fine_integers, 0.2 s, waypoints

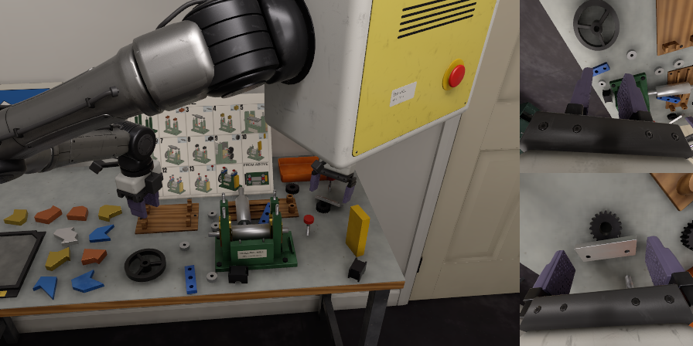R 292 -245 43, -11 29 -95, 93 36 0, 94. L 372 272 189, 0 0 -100, 48 -88 0, 35. Base. Camera -422 521 830, 66 -48 -57, -59 -81 -1
29229,-24508,4286,-16260,-23626,-2585,9369,37188,27206,18940,30438,7776,-27,3471,0,0,0

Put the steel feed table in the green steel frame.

29218,-24616,2684,-16233,-23596,-2678,9369,37182,27237,18932,30436,7776,-27,3470,-1,-16,0
